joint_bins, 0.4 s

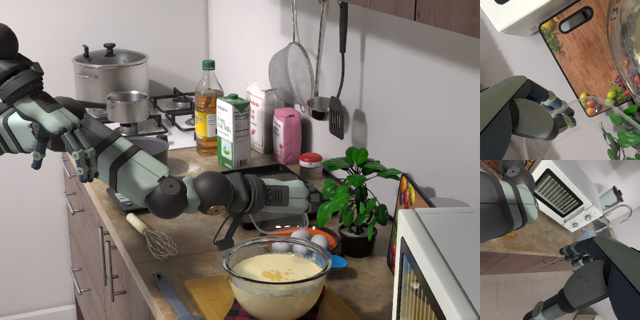R joints 157 8 71 99 71 -27 0, 436 -4 359, 0 0 -100, 100 0 0, 81, tips 13 -10 103, 18 89 104, 3 90 105, -11 90 102. L joints 112 -20 -13 55 52 -13 -32, 693 318 222, -2 93 -37, -99 -7 -12, 0, tips 13 -34 104, 18 -44 106, 3 -43 105, -11 -39 102. Torso joints 783. Camera 1136 -904 751, -40 86 -33, 91 42 -1

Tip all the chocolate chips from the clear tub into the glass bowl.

128 128 128 128 128 128 128 255 128 128 128 128 128 128 128 128 128 128 128 128 193 170 158 213 96 158 157 0 128 128 128 128 128 128 128 128 128 128 128 128 128
